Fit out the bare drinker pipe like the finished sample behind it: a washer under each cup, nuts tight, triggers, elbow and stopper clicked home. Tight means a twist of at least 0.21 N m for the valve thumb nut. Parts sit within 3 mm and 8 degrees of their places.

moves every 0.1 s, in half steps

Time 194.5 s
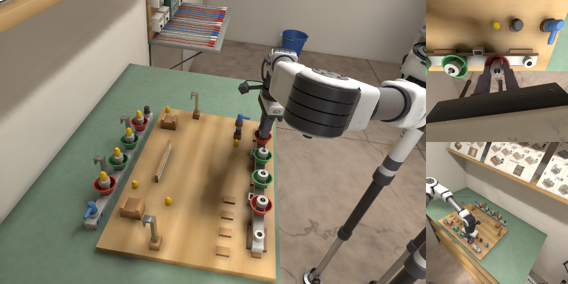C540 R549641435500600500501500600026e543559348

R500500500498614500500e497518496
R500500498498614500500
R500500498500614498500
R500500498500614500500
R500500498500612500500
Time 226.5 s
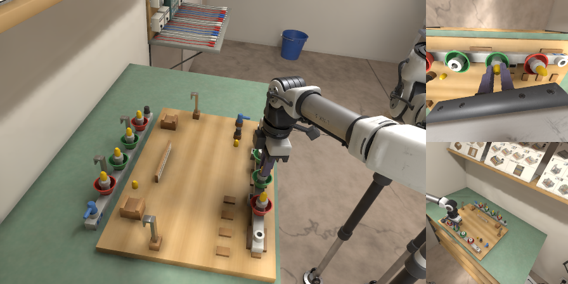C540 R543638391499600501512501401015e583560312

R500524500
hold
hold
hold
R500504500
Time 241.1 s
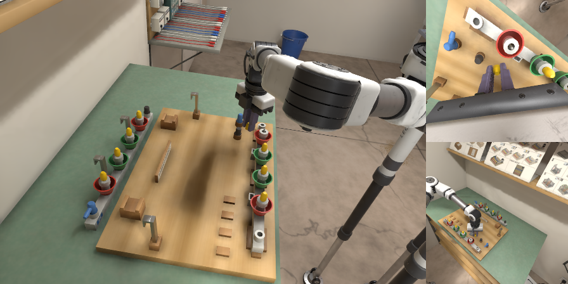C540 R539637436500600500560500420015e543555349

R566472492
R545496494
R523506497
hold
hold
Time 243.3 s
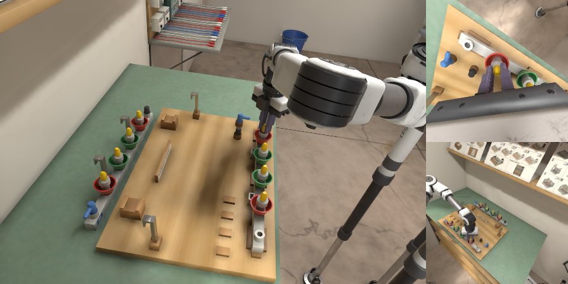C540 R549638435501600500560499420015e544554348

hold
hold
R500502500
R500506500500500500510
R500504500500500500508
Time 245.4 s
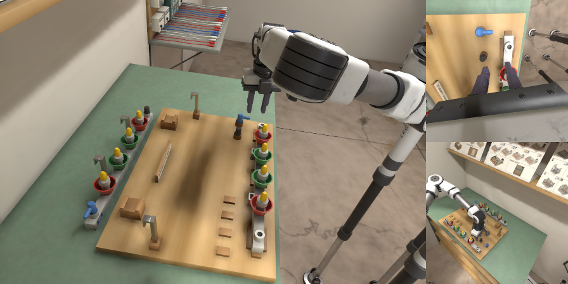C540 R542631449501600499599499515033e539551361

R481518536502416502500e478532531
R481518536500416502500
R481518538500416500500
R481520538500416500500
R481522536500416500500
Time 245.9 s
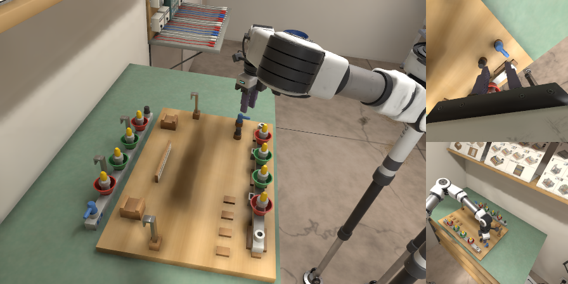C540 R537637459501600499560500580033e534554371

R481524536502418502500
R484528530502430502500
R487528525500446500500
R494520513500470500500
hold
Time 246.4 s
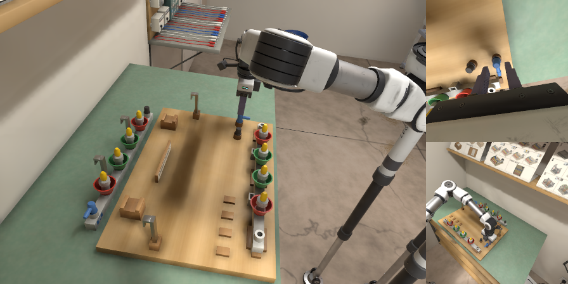C540 R534643465501600499516500599033e532556379

hold
R500498500500500500500
R500502500500498500500
R500508498500496500500
R500518498500496500500
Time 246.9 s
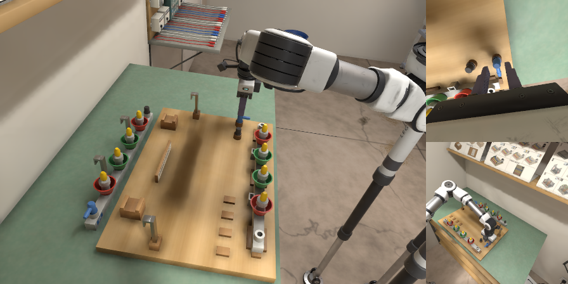C540 R534644465500600499514501599033e532556379

R500530498
R500538500500498500500
R500534500
R500522500
R500512500
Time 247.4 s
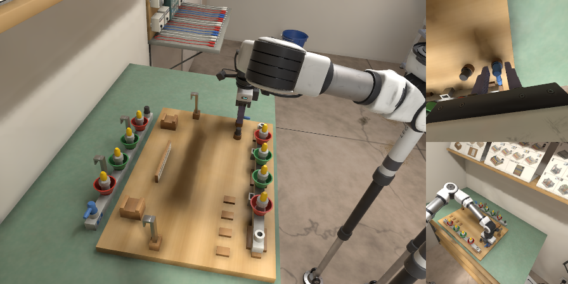C540 R534651465501600499512501599033e530560380

R500504500
hold
R500500500500500500475
hold
hold
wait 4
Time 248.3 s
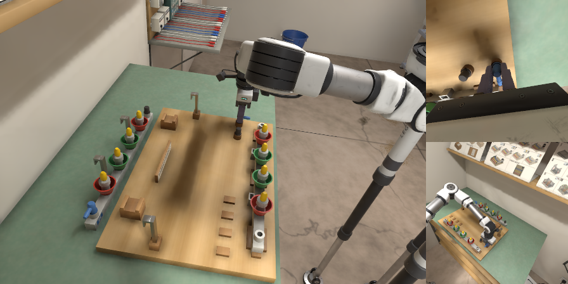C540 R534652465501600499512501599017e530561381

hold
hold
hold
R500470500
R499442496500502500500
R501436480500508500500
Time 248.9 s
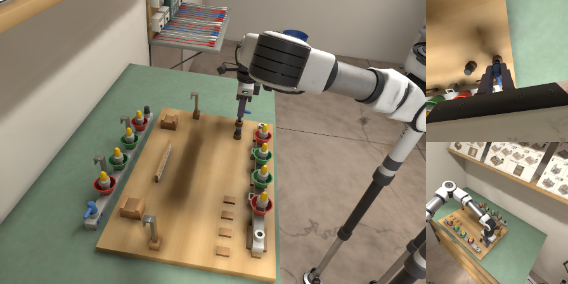C540 R534644464500600500514500599016e531557379

R503448460500516500500
R503460432500526500500
R502468407500536498500
R503472394500542498500
R504476392500542500500
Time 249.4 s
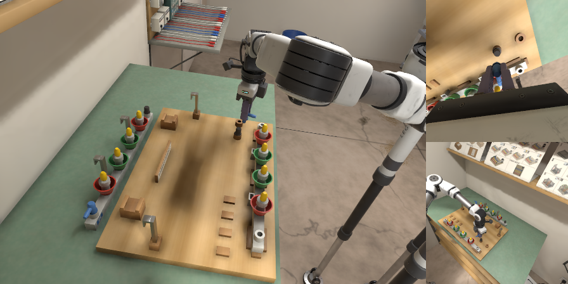C540 R535634442500600501542499591016e540551358

R504480392498542500500e557500396
R504482392498544500500
R504482392498544500500
R504482392498542500500
R504482392500542500500
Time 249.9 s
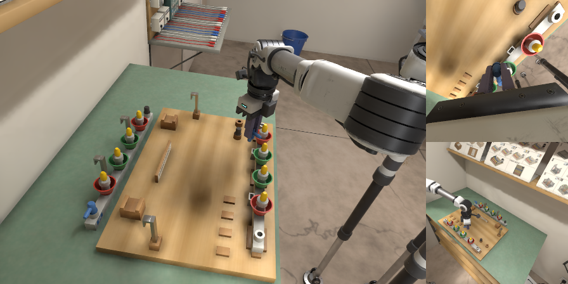C540 R536629414500600500574500568016e559550331

R504482390500544500500
R504482390498544500500
R504482392498542500500
R504482392498542500500
R504482390498544500500
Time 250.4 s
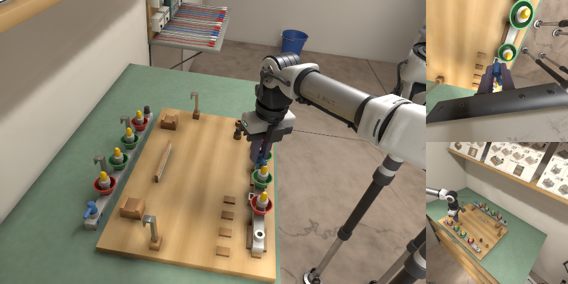C540 R537624385500600501594500534016e586554312

R504484392498544500500
R504488392500544500500
R504498392498544500500
R503514394498542500500
R503542414498534498500
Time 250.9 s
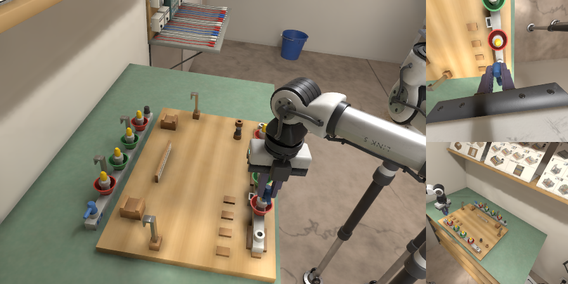C540 R537624357500600501600500495016e610561305

R502566438498524500500
R502574468498514500500e515546492
R502566488
R500540500
hold
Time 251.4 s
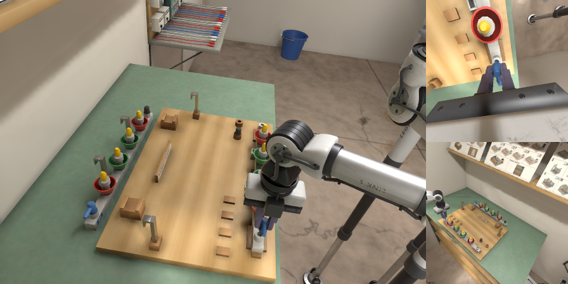C540 R538639351500600501599500487016e614571303

hold
hold
R498506500
R498512498
R498516498
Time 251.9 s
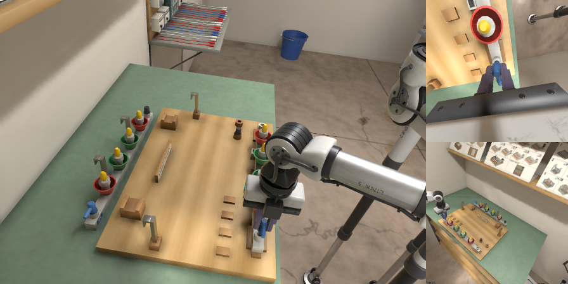C540 R537641351500600501599500487016e614572303

R500520500
R500522502
R500520500
R500512500
hold
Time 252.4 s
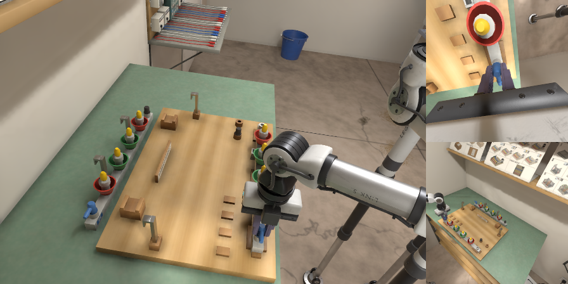C540 R537645351500600501599500487016e613574303

hold
hold
R500508500
R500516500
R500520500
R500526500
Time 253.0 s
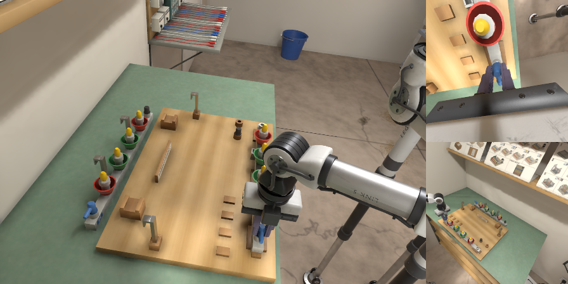C540 R537645351500600500599500487016e613574303

hold
hold
R500508500
R500496500
R500492500
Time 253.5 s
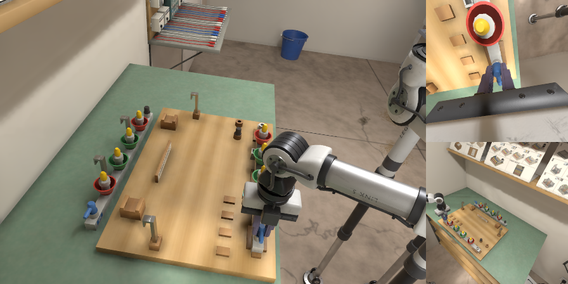C540 R537645351500600500599500487016e613574303

hold
hold
hold
R500502500
R500506500502500500517
hold
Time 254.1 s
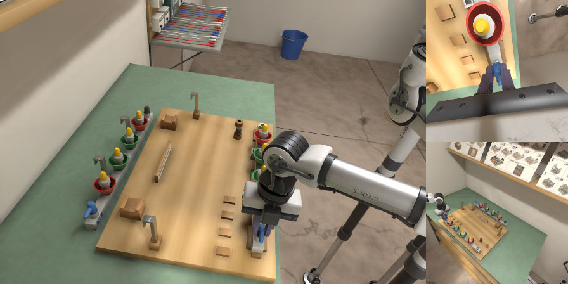C540 R537645351500600501599500487016e613574303

hold
hold
hold
hold
hold
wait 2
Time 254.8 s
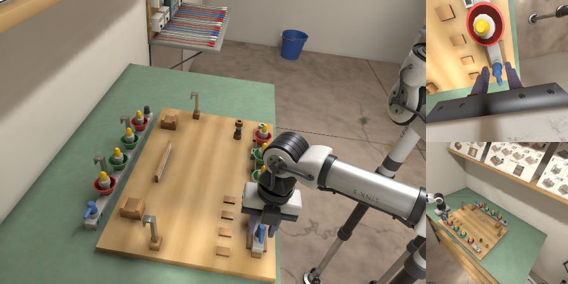C540 R537645351500600501599500487033e614574303

hold
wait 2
R500468502
R501436508
R500422528
R497428552
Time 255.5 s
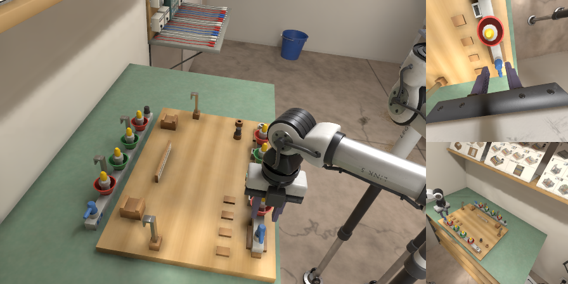C540 R537633355500600501599500487033e613568304

R492450578
R492472596
R493492604
R493504606e406496522
R493510606e402502528
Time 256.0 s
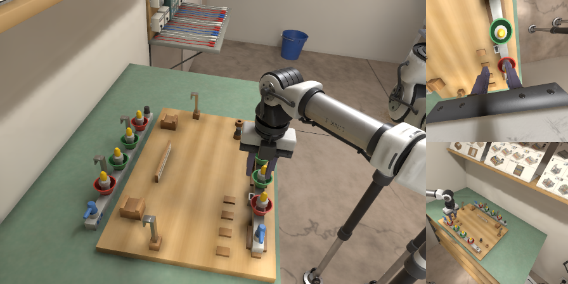C540 R535628380500600500599500487033e593562308

R493510606
R493512604
R493512604
R493510604
R495510604
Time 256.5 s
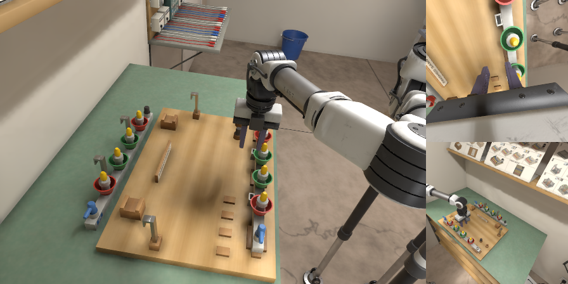C540 R534631408500600500599500487033e566562321

R495512604
R493512604
R493516604
R495520604
R495528600
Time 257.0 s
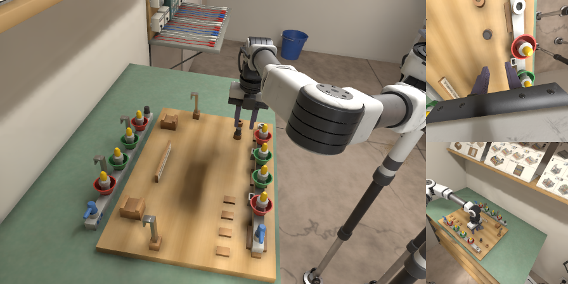C540 R532635435501600500599499487033e544563344

R495536590
R496544564
R497544538
R500528514
hold
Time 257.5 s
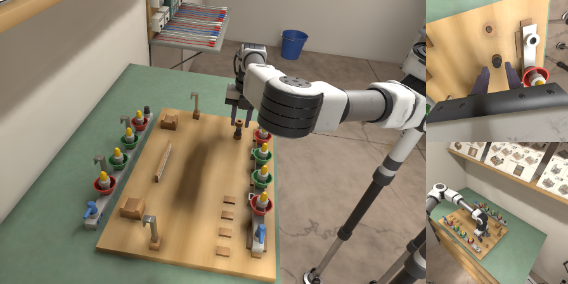C540 R532645447501600500599499487033e535568359

R500498500500500500500
R498498500
hold
hold
hold
R502510500
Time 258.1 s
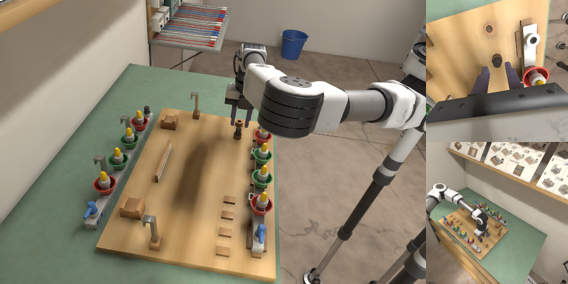C540 R532644447501600500599499487033e535568359

R502520502
R500532502
R500536500
R500526500
R500510500
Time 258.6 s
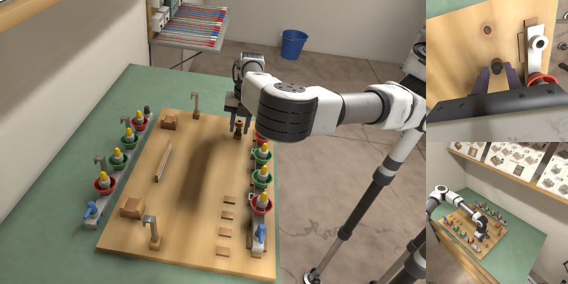C540 R532652448501600500599499487033e534572360

hold
R502498500500500500475
hold
R500500500
hold
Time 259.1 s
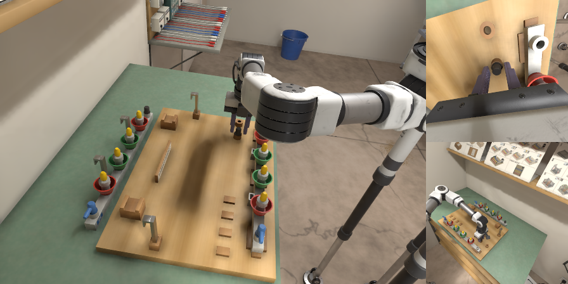C540 R532652448501600500599499487024e534572360

hold
hold
hold
hold
R500468500
R504438502
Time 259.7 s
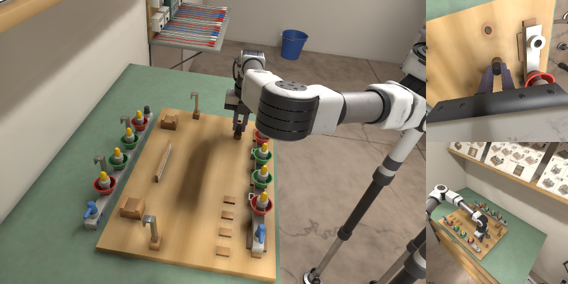C540 R532647448500600500599500487016e535570359

R523426507
R545436514e501474504
R570460521e496482520
R584484525
R572508521
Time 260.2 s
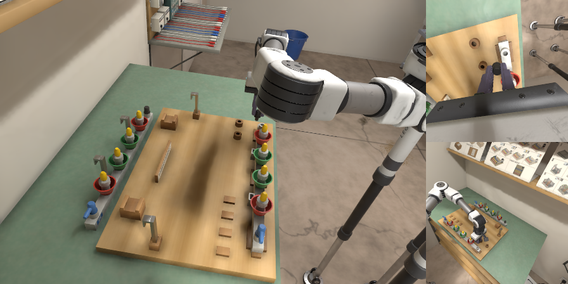C540 R548636452500600499599500487016e534563363

R547522514
R521520507
hold
hold
hold
R500504502
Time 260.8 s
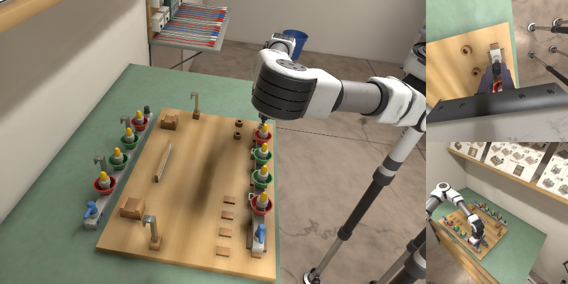C540 R552639453501600499599499487016e533564366

R500510502
R500518500
R500520500
R500522500
R500520500
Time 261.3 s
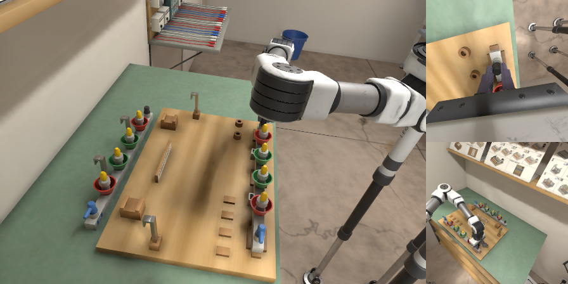C540 R552643454501600499599499487016e532567367

R500512500
R500504500
hold
hold
R500508500
R500516500
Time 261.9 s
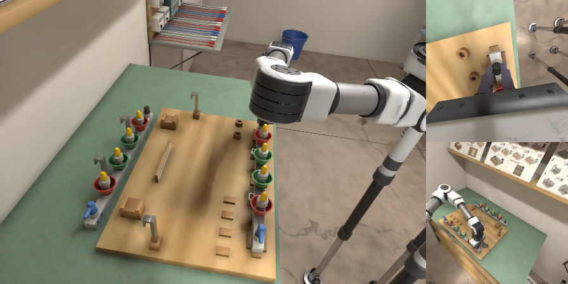C540 R552645453500600500599500487016e532567367

R500524500
R500528500
R500528500
hold
hold
hold
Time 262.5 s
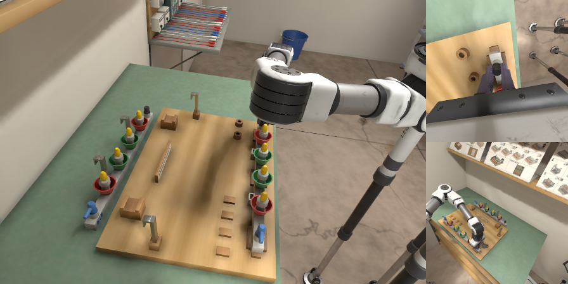C540 R552646454500600500599500487016e532568367

R500508500
R500494500
R500492500
hold
hold
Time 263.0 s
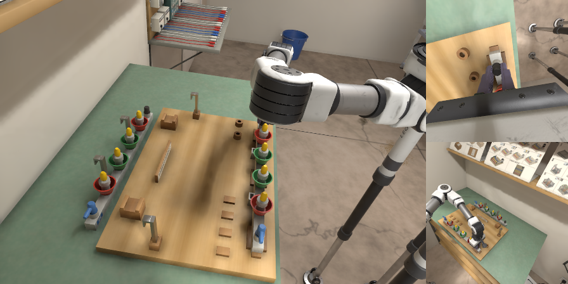C540 R552645454501600500599499487016e532567367

hold
R500502500
R500504500498502500517
R500504500
hold
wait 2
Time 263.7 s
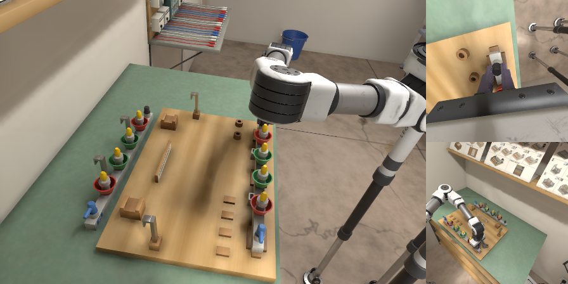C540 R552646454501600500599499487016e532568367

hold
hold
hold
R500500500500500500500
hold
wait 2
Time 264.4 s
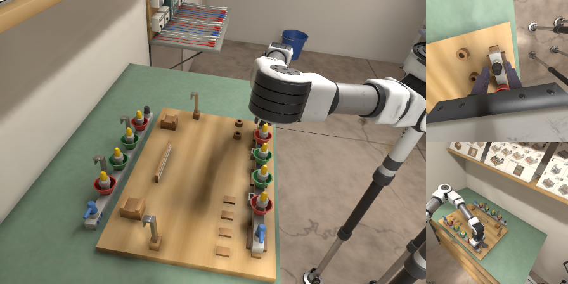C540 R552646454501600499599499486033e532568367

R496472501500496500500
R485446504500488500497
R460438513500468500500
R433448522500448500500
R416462530500434500500
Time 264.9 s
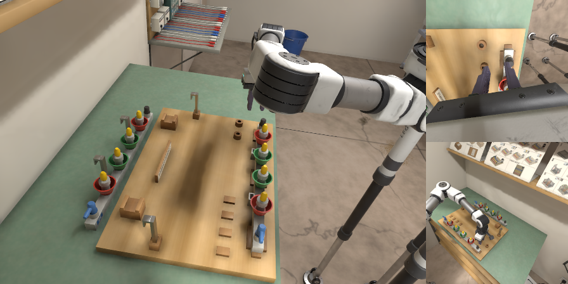C540 R541633457501600500599499515030e533562367

R407474531500428500500
R403482532500424502500
R401486532500422502500
R401488534500422502500
R401492532502422502500
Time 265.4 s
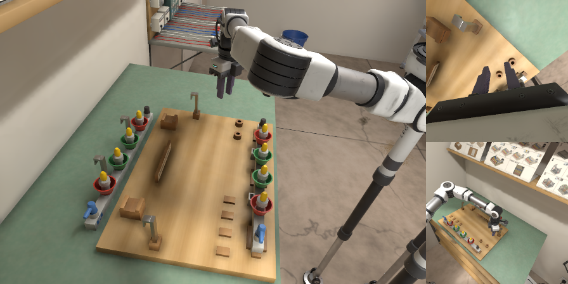C540 R516629466501600499565500576030e531559377

R403494532502422502500
R405498530500426502500
R422508526500438500500
R441516519500454502500
R468512510500476502500
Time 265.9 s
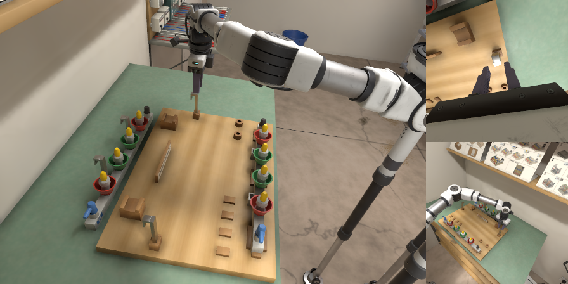C540 R495630473501600500515500599030e529561389

R489504505500492502500
hold
hold
R502512498
R502522498
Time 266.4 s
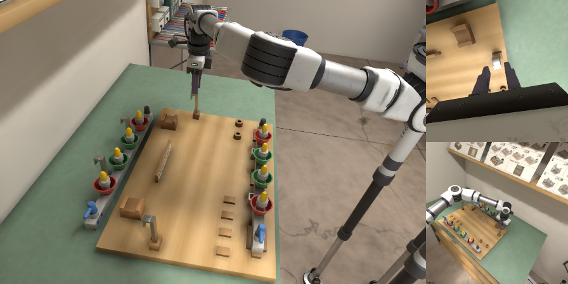C540 R495632473500600500514500599030e529562390

R502530500
R500532500
R500528500
R500518500
R502510500
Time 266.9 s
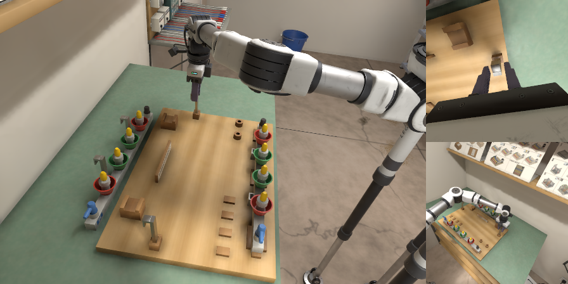C540 R495638473500600500514500599030e529565390

hold
R500500500
R500498500502500500478
hold
R500500500
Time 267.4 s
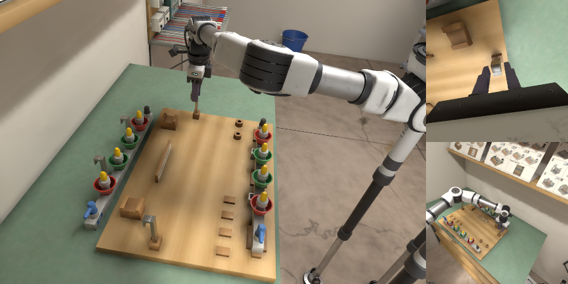C540 R495638473500600501514499599028e529565390

hold
hold
hold
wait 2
R500470500
R500440498
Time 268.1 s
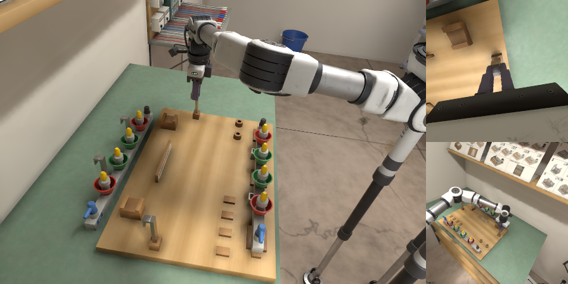C540 R495636473500600501514499599015e529564389

R509432491
R521446478
R542464455
R563474433500500500500
R577484421e524476406
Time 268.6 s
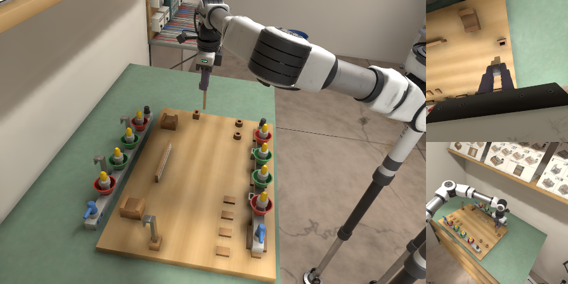C540 R504623464499600501514499599015e532555378

R579490419500500500500
R579494419
R579494419
R579496419500500500500e543490415
R579500419e542520411
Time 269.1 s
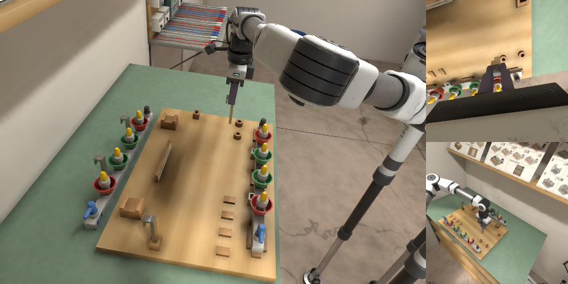C540 R525621442498600501514499599015e542550354

R579508419e543530415
R574518423
R558534443500500500500
R537546464
R516534484
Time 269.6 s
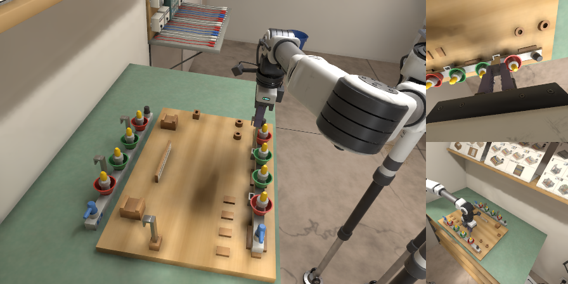C540 R541628426498600501514499599015e552555336

R505512495
hold
hold
R500518500
R500534500
